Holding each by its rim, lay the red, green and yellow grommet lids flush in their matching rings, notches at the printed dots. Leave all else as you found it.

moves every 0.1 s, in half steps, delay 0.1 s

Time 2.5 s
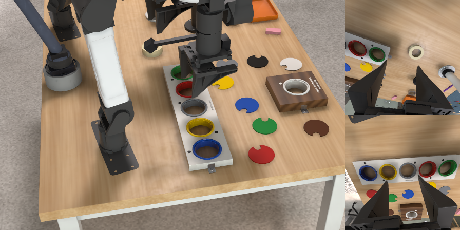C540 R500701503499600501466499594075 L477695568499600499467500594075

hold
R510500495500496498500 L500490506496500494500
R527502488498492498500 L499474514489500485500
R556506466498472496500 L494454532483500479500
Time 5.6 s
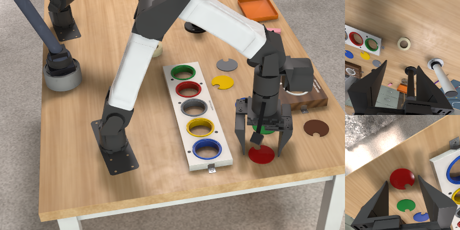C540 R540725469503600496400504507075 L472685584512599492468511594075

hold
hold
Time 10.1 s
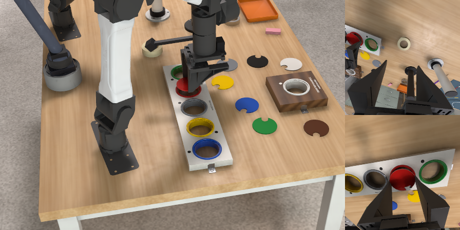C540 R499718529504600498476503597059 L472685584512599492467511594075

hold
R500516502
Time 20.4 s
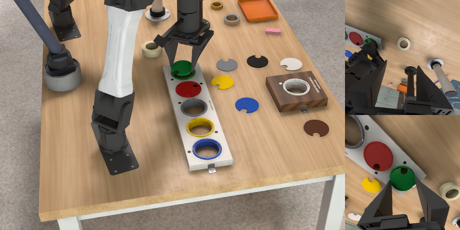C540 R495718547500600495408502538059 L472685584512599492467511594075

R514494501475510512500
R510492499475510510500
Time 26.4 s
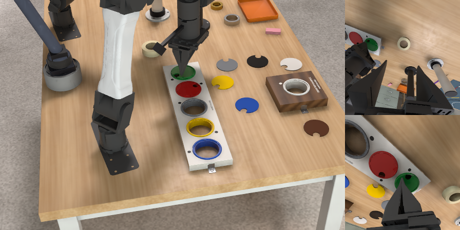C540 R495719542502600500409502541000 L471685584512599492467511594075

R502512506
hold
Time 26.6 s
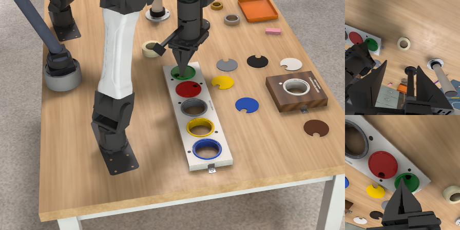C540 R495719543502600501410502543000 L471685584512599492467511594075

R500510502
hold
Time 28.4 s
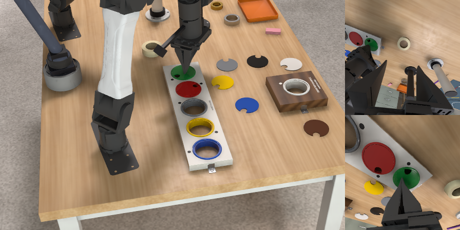C540 R497720546506600507410502545000 L471685584512599492467511594075

R492494505494494504500
R490486507492492505500
R489476511492490505540
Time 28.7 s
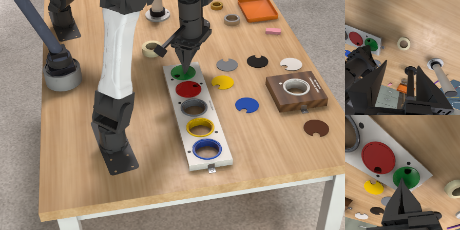C540 R497719546505600506410502544000 L471685584512599492467511594075

R489470515492490505540
R489470513490490505540
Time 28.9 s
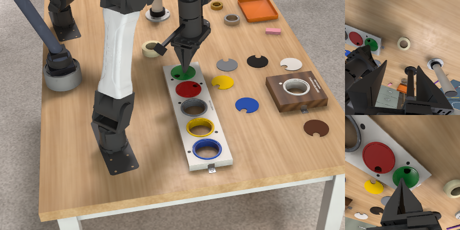C540 R496718548505600505410502543022 L471685584512599492467511594075

R490474507490492505540
R490480503490492505524
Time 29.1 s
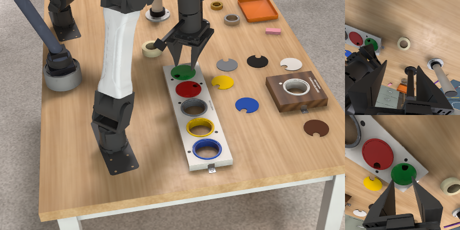C540 R496715549505600505409502541072 L471685584512599492467511594075

R492488499
hold
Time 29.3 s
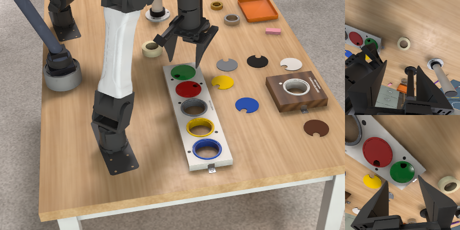C540 R495714549504600503409502540075 L471685584512599492467511594075

R496496500494496504500
R498500500
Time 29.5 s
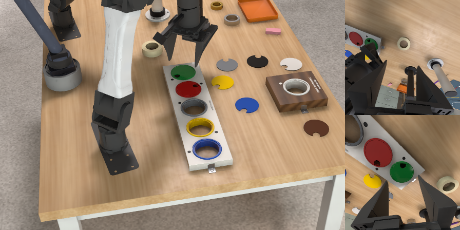C540 R495714549503600503408502540075 L471685584512599492467511594075

hold
hold
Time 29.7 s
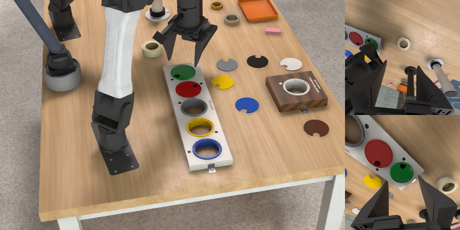C540 R495713549503600502408502540075 L471685584512599492467511594075

hold
R512502499498508502500
R527504492498524502500
R555506484498554502500
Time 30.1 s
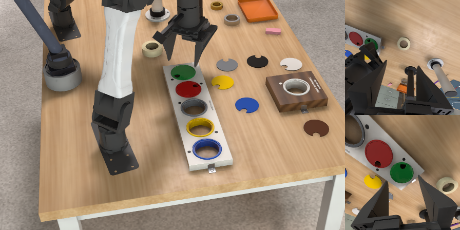C540 R495713548503600501409502541075 L471685584512599492467511594075

R584508473498586502500
R611514465496616502500
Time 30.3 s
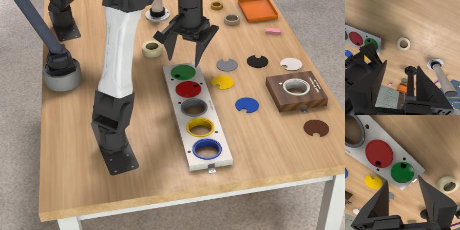C540 R499714547503600501414502551075 L471685584512599492467511594075

R625520462496632502500
R622532466498632502500
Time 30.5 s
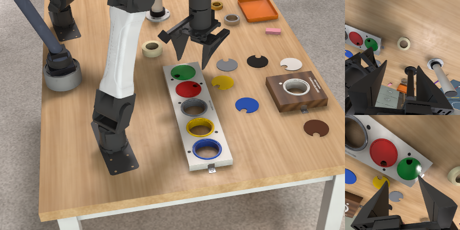C540 R508715544503600501430502571075 L471685584512599492467511594075

R608544471498622500500
R576556471496600502500
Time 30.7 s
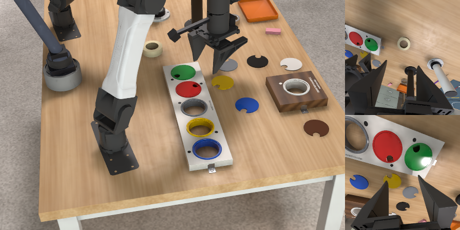C540 R516717542503600500452501588075 L471685584512599492467511594075

R544562475494576504500
R523554483494552504500
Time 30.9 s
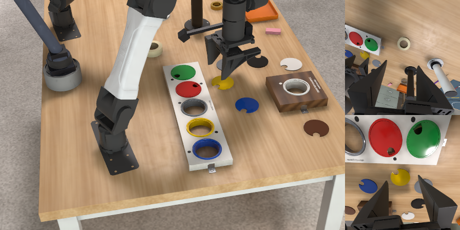C540 R520719540501600498467502594075 L471685584512599492467511594075

hold
R504532496
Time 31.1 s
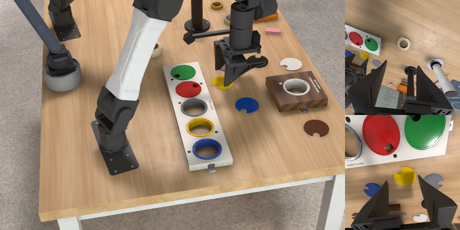C540 R522722539501600498479503598075 L471685584512599492467511594075

hold
R498522496
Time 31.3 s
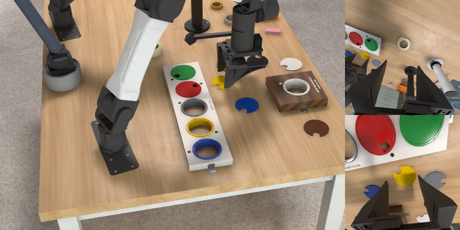C540 R522722539501600498482502598075 L471685584512599492467511594075

hold
hold
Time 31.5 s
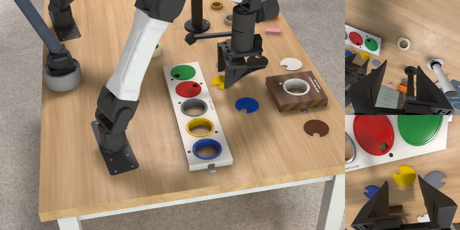C540 R522723539501600498483502598075 L471685584512599492467511594075

R498520504502506502500
R501520512506508500500
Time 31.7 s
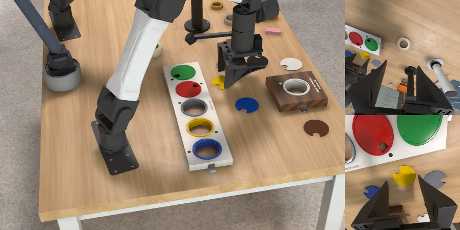C540 R522723539501600498483502598075 L471685584512599492467511594075

R501524516506510498500
R499526514508510499500
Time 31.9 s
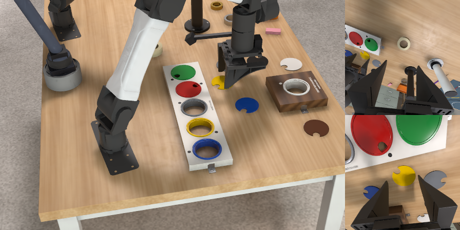C540 R523723540502600499484501599075 L471685584512599492467511594075

R497526510506508500500
R494526504
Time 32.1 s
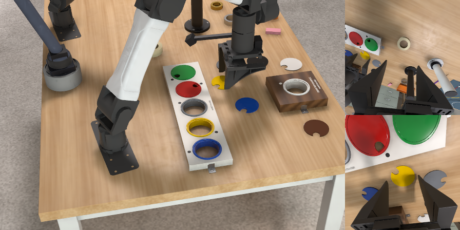C540 R523724540502600500485501599075 L471685584512599492467511594075

R490522499502506504500
R488520497
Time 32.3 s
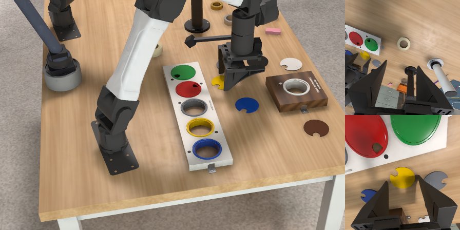C540 R522726540502600500486500599075 L471685584512599492467511594075

R488518495500504504500
hold
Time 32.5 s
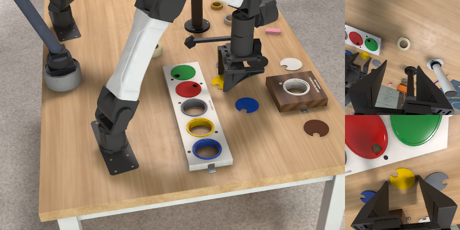C540 R522726540502600500486500599075 L471685584512599492467511594075

R490516495500504504460
R490516495500502504460
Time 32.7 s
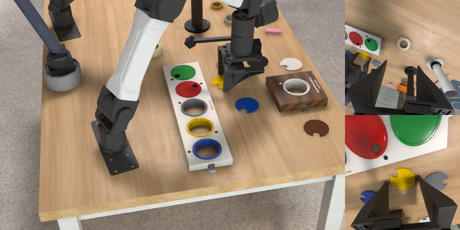C540 R522726540502600501487500599060 L471684584512599492467511594075

R490516495500502504460
R490516497500502504490
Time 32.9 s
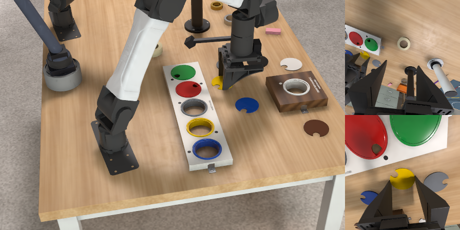C540 R522726540502600500487500599059 L471684584512599492467511594075

R490516497500502504490
R490516497498502504490
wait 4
R502488502502500500500
R510462507502498496500
R510440505502494494500
R506420496502490494500
R496416474500474496500
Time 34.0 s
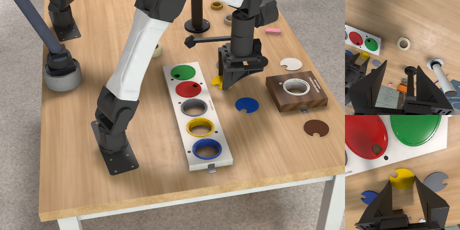C540 R522724540501600500486500599059 L471684584512599492467511594075

R480422443496452500500
R468436412494418500500
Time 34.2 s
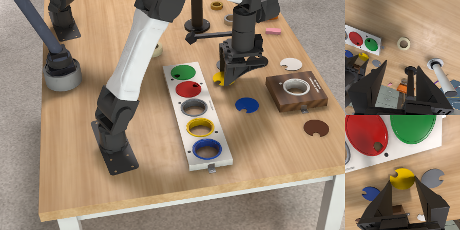C540 R522719539503600501481500598059 L471684584512599492467511594075

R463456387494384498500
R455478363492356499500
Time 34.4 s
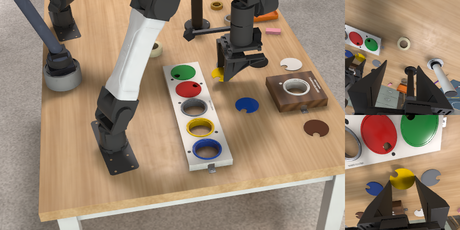C540 R521715537504600502471500596059 L471684584512599492467511594075

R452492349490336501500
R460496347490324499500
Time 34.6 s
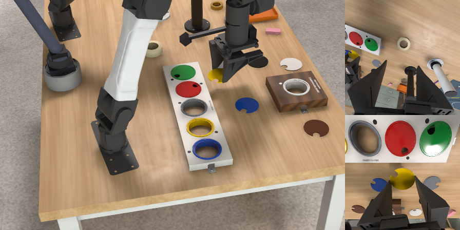C540 R517714528502600500447501585059 L471684584512599492467511594075

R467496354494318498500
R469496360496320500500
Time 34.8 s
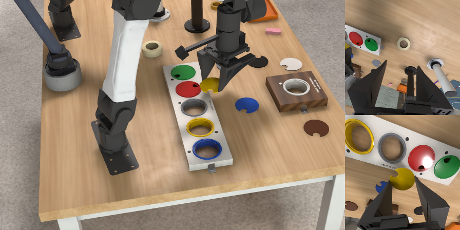C540 R512714517500600498422501563059 L471684584512599492467511594075

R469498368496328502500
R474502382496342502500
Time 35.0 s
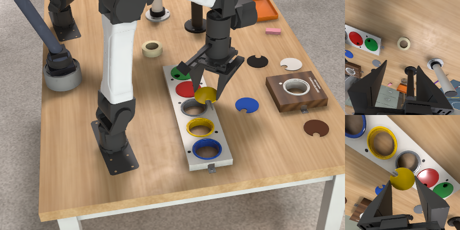C540 R509714508500600498405501532059 L471684584512599492467511594075

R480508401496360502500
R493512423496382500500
